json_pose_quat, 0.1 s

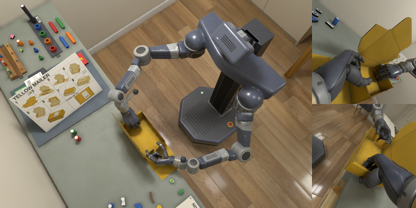R 586 -126 906, -1 -6 -100, 1 100 -6, 26, tips 15 29 123, 21 69 125, 5 71 125, -12 69 122, -27 70 109. L 599 81 952, -1 -99 -11, -100 0 4, 38, tips 16 -10 125, 17 -83 126, 6 -44 73, -10 -41 65, -21 -40 59. Base. Camera 680 344 2372, -16 -30 -94, -80 59 -5
{"right": {"position": [0.586, -0.126, 0.906], "rotation": [0.003, -0.006, -0.999, 0.031], "gripper": 0.026, "thumb": [0.015, 0.029, 0.123], "index": [0.021, 0.069, 0.125], "middle": [0.005, 0.071, 0.125], "ring": [-0.012, 0.069, 0.122], "little": [-0.027, 0.070, 0.109]}, "left": {"position": [0.599, 0.081, 0.952], "rotation": [0.484, 0.534, -0.517, 0.462], "gripper": 0.038, "thumb": [0.016, -0.010, 0.125], "index": [0.017, -0.083, 0.126], "middle": [0.006, -0.044, 0.073], "ring": [-0.010, -0.041, 0.065], "little": [-0.021, -0.040, 0.059]}, "base": [0.000, 0.000, 0.000]}

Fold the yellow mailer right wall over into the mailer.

{"right": {"position": [0.586, -0.128, 0.903], "rotation": [-0.001, -0.005, -0.999, 0.033], "gripper": 0.011, "thumb": [0.016, 0.037, 0.121], "index": [0.021, 0.061, 0.123], "middle": [0.005, 0.068, 0.124], "ring": [-0.012, 0.067, 0.121], "little": [-0.027, 0.068, 0.109]}, "left": {"position": [0.600, 0.080, 0.948], "rotation": [0.487, 0.537, -0.515, 0.458], "thumb": [0.015, -0.010, 0.124], "index": [0.015, -0.084, 0.126], "ring": [-0.010, -0.041, 0.064]}}
